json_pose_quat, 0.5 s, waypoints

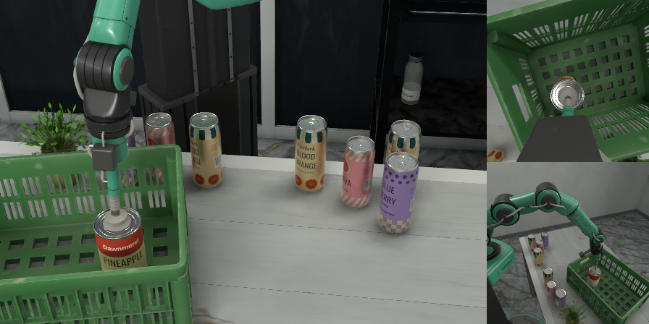R 361 -464 120, 6 -12 -99, -67 -74 5, 0. Camera 1168 -799 887, -64 47 -61, 60 80 -3
{"arm": {"position": [0.361, -0.464, 0.120], "rotation": [0.043, 0.932, -0.357, 0.050], "gripper": 0.000}}

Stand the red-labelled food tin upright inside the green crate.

{"arm": {"position": [0.362, -0.467, 0.117], "rotation": [0.043, 0.932, -0.357, 0.049], "gripper": 0.040}}
